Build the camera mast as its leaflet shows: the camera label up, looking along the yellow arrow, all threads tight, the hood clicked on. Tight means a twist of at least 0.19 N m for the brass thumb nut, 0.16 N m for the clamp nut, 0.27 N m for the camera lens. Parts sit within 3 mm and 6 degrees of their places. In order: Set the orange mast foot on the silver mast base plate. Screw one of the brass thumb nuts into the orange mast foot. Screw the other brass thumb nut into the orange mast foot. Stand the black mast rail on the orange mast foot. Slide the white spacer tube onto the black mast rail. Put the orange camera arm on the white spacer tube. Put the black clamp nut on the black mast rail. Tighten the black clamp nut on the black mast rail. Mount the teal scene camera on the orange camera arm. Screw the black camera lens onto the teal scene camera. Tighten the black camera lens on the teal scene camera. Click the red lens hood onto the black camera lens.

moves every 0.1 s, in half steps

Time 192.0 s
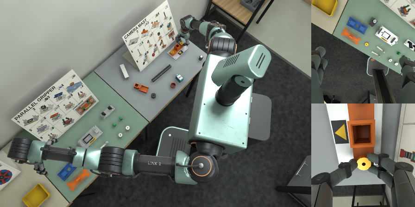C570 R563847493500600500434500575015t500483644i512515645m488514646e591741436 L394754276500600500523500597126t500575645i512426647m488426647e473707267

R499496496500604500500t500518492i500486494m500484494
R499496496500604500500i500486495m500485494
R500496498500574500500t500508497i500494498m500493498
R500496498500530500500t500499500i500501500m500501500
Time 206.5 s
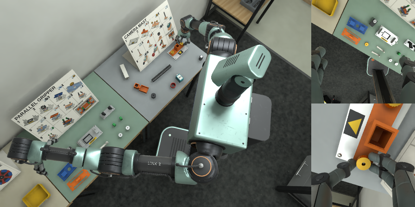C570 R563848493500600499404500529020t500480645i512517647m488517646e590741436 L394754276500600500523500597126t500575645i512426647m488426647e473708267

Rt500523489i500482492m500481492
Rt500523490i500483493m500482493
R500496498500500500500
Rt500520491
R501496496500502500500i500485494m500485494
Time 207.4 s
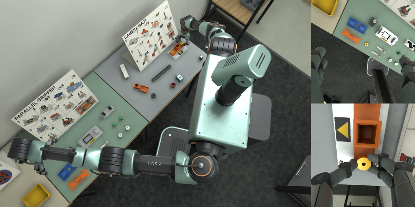C570 R563848493500600500426500568014t500483644i512515645m488514646e591741435 L394754276500600500523500597126t500575645i512426647m488426647e473707267

R499496496500606500500t500519492i500486495
R499496496500604500500t500517493i500487495m500487495
R498496498500576500500t500508497i500494498m500494498
Rt500499500i500501500m500501500
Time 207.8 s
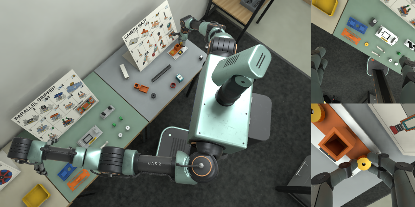C570 R563848493500600500488500599015t500483644i512515646m488514646e590741435 L394754276500600500523500597126t500575645i512426647m488426647e473707267

R501496496500476500500t500498500i500502500m500502500
R501496496500426500500
R502496498500402502500
R504496499500396502500
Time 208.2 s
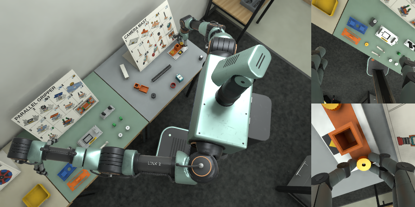C570 R563848493500600499448501585020t500480645i512517646m488517646e590741436 L394754276500600500523500597126t500575645i512426647m488426647e473707267

R502496498502394500500
R502498498502398500500t500498501i500500501m500500501
R502498498500426500500t500506498i500497499m500496499
R500498498500470500500t500517494i500488496m500488496
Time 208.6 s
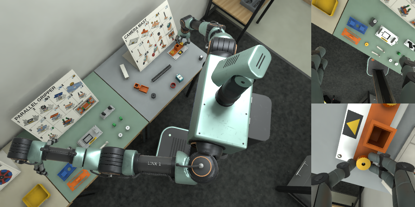C570 R563848493500600500405500530020t500480645i512517646m488517646e590741435 L394754276500600500523500597126t500575645i512426647m488426647e473707267

R503496496500524500500t500527487i500480491m500480491
R501496496500574500500t500526487i500480492m500480491
R501496496500600500500t500524488
R499496496500604500500t500522489i500482493m500481492
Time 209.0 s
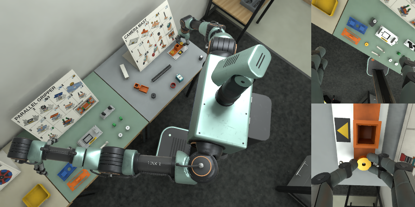C570 R563848493500600500427500568014t500483644i512514645m488515645e591741435 L394754276500600500523500597126t500575645i512426647m488426647e473707267

R500496498500604500500t500521490i500483493m500482493
R500496498500606500500t500519491i500485494m500484494
R500496498500576500500t500509497i500493498m500493498
Rt500499500i500501500m500501500
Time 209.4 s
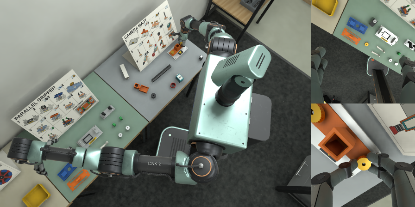C570 R563848493500600500489500599015t500483644i512514646m488515646e591741435 L394754276500600500523500597126t500575645i512426647m488426647e473707267

R500496498500474500500t500498500i500502500m500502500
R503496496500426500500
R503498496500402500500
R502498498502394500500
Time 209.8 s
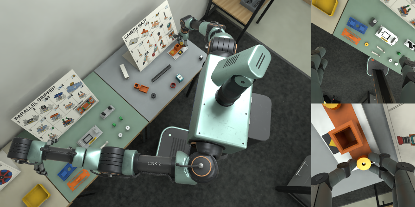C570 R563848493500600499447500585020t500480645i512517646m488517646e591741435 L394754276500600500523500597126t500575645i512426647m488426647e473707267

R502496498502394500500
R502496498500394500500t500498501i500500501m500500501
R502498498500428500500t500505499i500496499m500496499
R501498496500468500500t500516494i500488496m500487496
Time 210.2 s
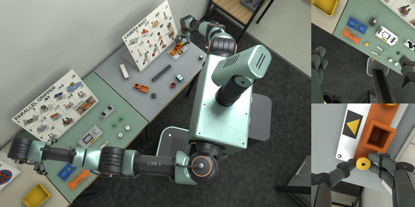C570 R563848493500600500405500531020t500480645i512517646m488517646e591741435 L394754276500600500523500597126t500575645i512426647m488426647e473707267

R501496496500524500500t500525488i500481492m500481492
R501496496500574500500t500522490i500483493m500483493
R500496498500600500500
R500496498500604500500t500520491i500485494
